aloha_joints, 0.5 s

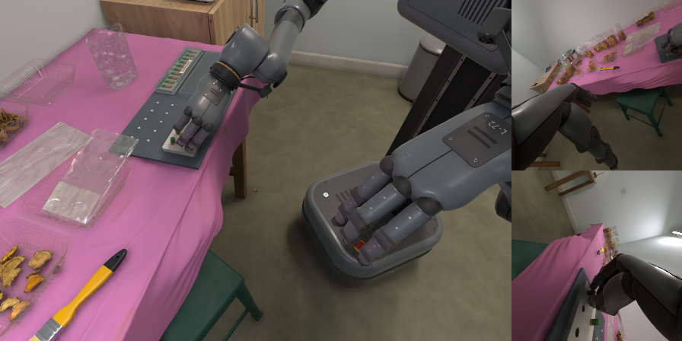R joints 23 39 -47 106 6 -40 2, 623 -80 776, 60 -15 -78, 49 84 22, 7, tips 17 34 123, 25 59 125, 6 55 124, -13 40 67. L joints 10 19 3 144 19 -115 17, 449 274 935, 0 0 -100, -100 0 0, 96, tips 17 13 122, 29 -106 123, 6 -107 125, -18 -107 121. Torso joints 557. Camera 652 367 1206, -24 -58 -78, -93 37 1
[0.181, 0.338, 0.050, 2.509, 0.328, -2.011, 0.300, 1.00, 0.017, 0.013, 0.122, 0.029, -0.106, 0.123, 0.006, -0.107, 0.125, -0.018, -0.107, 0.121, 0.408, 0.683, -0.824, 1.857, 0.105, -0.699, 0.039, 0.07, 0.017, 0.034, 0.123, 0.025, 0.059, 0.125, 0.006, 0.055, 0.124, -0.013, 0.040, 0.067, 0.557]

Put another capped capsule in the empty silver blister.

[0.181, 0.338, 0.050, 2.510, 0.328, -2.011, 0.300, 1.00, 0.017, 0.013, 0.122, 0.029, -0.106, 0.123, 0.006, -0.107, 0.125, -0.018, -0.107, 0.121, 0.418, 0.698, -0.819, 1.884, 0.124, -0.721, 0.038, 0.00, 0.017, 0.040, 0.124, 0.025, 0.054, 0.125, 0.006, 0.052, 0.124, -0.013, 0.040, 0.068, 0.557]
